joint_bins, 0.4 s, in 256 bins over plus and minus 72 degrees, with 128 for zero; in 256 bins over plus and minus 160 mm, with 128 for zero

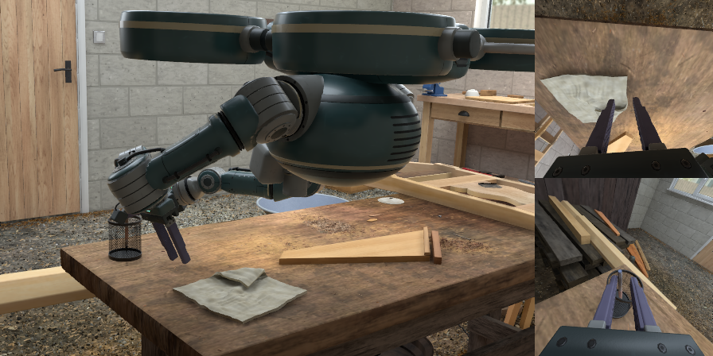R joints 33 -16 -16 53 0 -24 162, 557 44 841, 83 37 -42, 49 -85 21, 22. L joints 45 40 -58 94 79 -81 -51, 320 108 802, -11 -40 -91, 99 -8 -9, 32. Torso joints 523. Camera -660 1008 1253, 62 -75 -20, -77 -64 4

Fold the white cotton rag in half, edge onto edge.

107 145 122 178 152 93 109 71 125 126 126 122 126 132 124 103 129
